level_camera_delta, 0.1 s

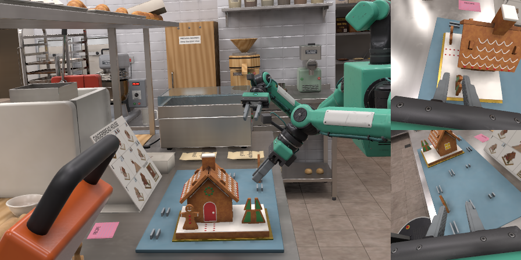R 206 344 2010, -31 60 -74, -92 -1 39, 36. L 153 400 1358, -65 75 9, 14 0 99, 24. Base. Camera 582, -1 19 98, 100 5 0

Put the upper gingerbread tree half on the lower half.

R505529459500489499500 L496456477502511508500
